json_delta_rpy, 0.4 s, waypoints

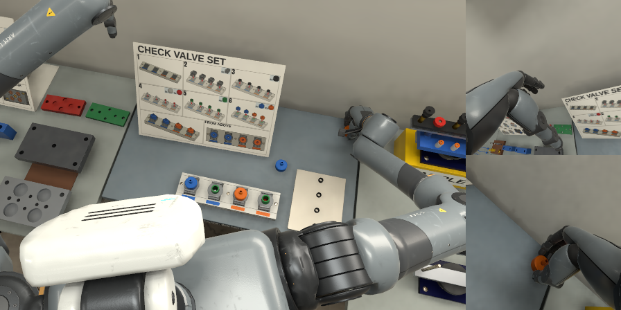R 490 -552 21, 0 1 -100, 95 -30 0, 31, tips 17 23 124, 26 70 124, 6 70 124, -13 41 67. L 624 48 506, 0 0 -100, -100 0 0, 96, tips 17 13 122, 29 -106 123, 6 -107 125, -18 -107 121. Camera 24 -73 1032, 41 -9 -91, -21 -98 0

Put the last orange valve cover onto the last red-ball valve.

{"right": {"position": {"x": 0.7, "y": -0.6, "z": 4.5}, "rotation": {"roll": -0.3, "pitch": -0.1, "yaw": 0.7}, "grip": 0.13, "thumb": {"thumb_x": 2.0, "thumb_y": 28.0, "thumb_z": -8.9}, "index": {"index_x": -0.9, "index_y": -13.3, "index_z": -3.0}, "middle": {"middle_x": 0.0, "middle_y": -12.0, "middle_z": -3.8}, "ring": {"ring_x": 0.0, "ring_y": 0.0, "ring_z": -3.0}}, "left": {"position": {"x": 0.4, "y": -0.5, "z": -0.2}, "rotation": {"roll": 0.0, "pitch": 0.0, "yaw": -0.3}}}
